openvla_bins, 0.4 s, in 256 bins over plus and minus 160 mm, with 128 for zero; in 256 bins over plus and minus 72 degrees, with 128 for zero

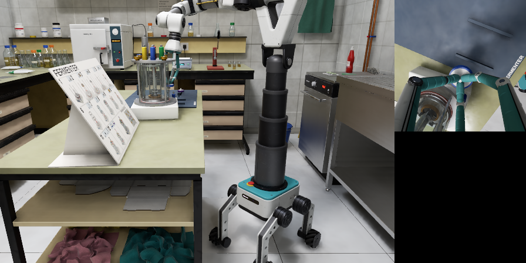R -142 -248 1477, -15 98 14, 98 17 -13, 2, tips 0 -7 199, 6 4 198, -7 4 199. Base. Camera 1157, 0 -95 -30

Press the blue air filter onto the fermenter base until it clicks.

143 137 86 128 128 129 15 128 128 128 128 128 128 128 128 128 128 128 128
